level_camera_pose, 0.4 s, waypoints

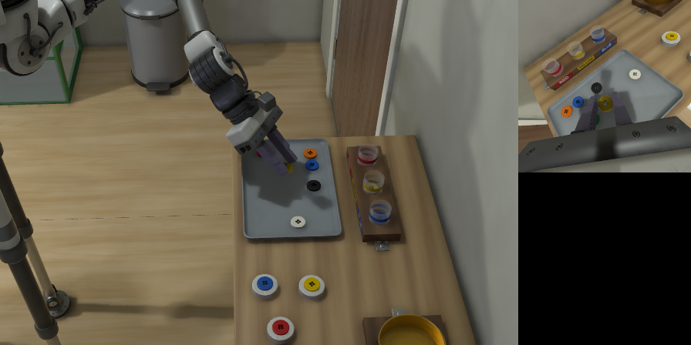R 50 910 913, 61 73 -31, -46 0 -89, 26. Base. Camera 975, 0 72 70, 100 0 0
R513728478561573469454500411026 B500500500

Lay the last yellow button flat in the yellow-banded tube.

R542722474559573465448501414021
